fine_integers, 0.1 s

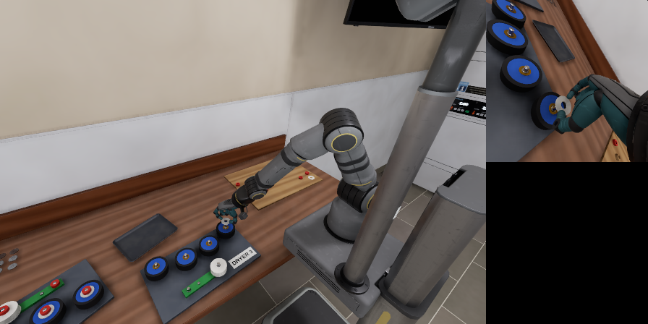R 354 311 902, 0 0 -100, 86 51 0, 17, tips 14 18 91, 14 58 92, 5 38 53. Base. Camera -183 633 1540, 69 -51 -51, -58 -81 3
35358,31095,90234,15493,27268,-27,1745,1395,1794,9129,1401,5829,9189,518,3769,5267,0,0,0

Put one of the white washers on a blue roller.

35408,31096,89542,15457,27291,-24,216,1394,2481,8889,1501,5124,8899,519,3726,5290,-8,-2,0
